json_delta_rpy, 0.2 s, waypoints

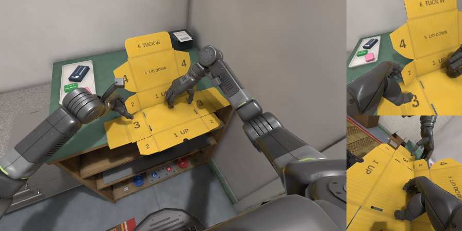R 525 -221 857, 1 0 -100, 5 100 0, 62, tips 16 8 125, 20 86 126, 4 84 125, -13 86 122, -27 88 110. L 524 0 890, 0 -47 -88, -99 -12 7, 53, tips 15 -13 124, 20 -81 125, 4 -80 125, -12 -81 122, -28 -83 109. Base. Head -19 49. Camera 92 -31 1368, 58 -21 -79, -32 -95 1

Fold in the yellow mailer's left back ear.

{"right": {"position": {"x": -1.2, "y": -1.2, "z": -14.8}, "rotation": {"roll": -0.2, "pitch": 0.7, "yaw": -0.1}, "grip": 0.48, "thumb": {"thumb_x": 0.0, "thumb_y": 19.1, "thumb_z": -2.1}, "index": {"index_x": 0.0, "index_y": -11.0, "index_z": -0.9}, "middle": {"middle_x": -0.1, "middle_y": -3.9, "middle_z": -1.0}, "ring": {"ring_x": 0.2, "ring_y": 0.7, "ring_z": -0.2}, "little": {"little_x": -0.5, "little_y": 0.7, "little_z": -0.2}}, "left": {"position": {"x": -11.3, "y": -38.6, "z": 14.3}, "rotation": {"roll": -0.6, "pitch": -0.7, "yaw": -0.4}, "grip": 0.54, "thumb": {"thumb_x": 0.2, "thumb_y": 0.1, "thumb_z": -0.1}, "index": {"index_x": 0.2, "index_y": 1.9, "index_z": 0.0}, "middle": {"middle_x": 0.0, "middle_y": -0.2, "middle_z": 0.0}, "ring": {"ring_x": 0.0, "ring_y": 0.2, "ring_z": 0.0}, "little": {"little_x": -0.1, "little_y": -0.6, "little_z": -0.1}}, "base": {"forward": -0.1, "left": -0.1, "turn_left": 0.0}, "head": {"pan": 0.6, "tilt": -0.1}}
